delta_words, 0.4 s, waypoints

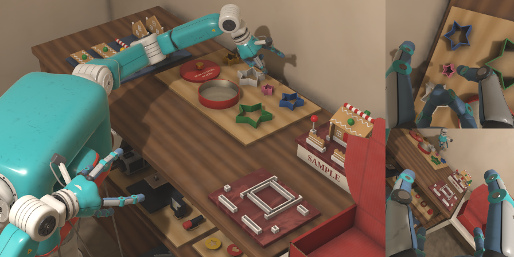R -193 880 1024, 59 28 76, 78 5 -62, 126, tips 0 -73 123, 72 0 123, 0 72 123, -72 0 123. L 194 1072 1805, 50 86 7, 19 -3 -98, 34, tips 0 24 124, 73 0 123, 0 -24 123, 17 0 79. Camera 1204, -2 59 81, 100 3 0

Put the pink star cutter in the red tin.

R right 0 tipaway 0 L right 17 down 54 away 29 tipaway 1 ccw 4 tipleft 2t500500500m500500500r500500500
